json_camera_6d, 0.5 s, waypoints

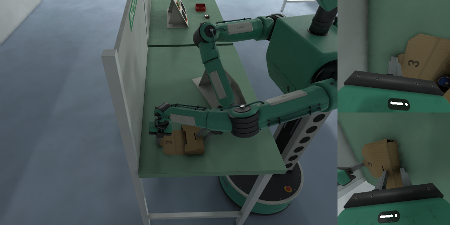R 170 121 1197, -57 61 56, 82 36 44, 38. L -57 146 1201, -16 71 69, 98 7 16, 0. Base. Camera 980, -1 -70 -72
{"right": {"position": [0.170, 0.121, 1.197], "rotation": [-0.067, -0.707, 0.704, 0.820, 0.363, 0.443], "gripper": 0.038}, "left": {"position": [-0.057, 0.146, 1.201], "rotation": [-0.061, -0.704, 0.708, 0.984, 0.075, 0.159], "gripper": 0.000}, "base": [0.000, 0.000, 0.000]}

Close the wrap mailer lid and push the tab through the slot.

{"right": {"position": [0.170, 0.124, 1.201], "rotation": [-0.071, -0.707, 0.703, 0.829, 0.350, 0.436], "gripper": 0.037}, "left": {"position": [-0.039, 0.142, 1.200], "rotation": [-0.062, -0.708, 0.704, 0.997, -0.072, 0.015], "gripper": 0.000}, "base": [0.000, 0.000, 0.000]}
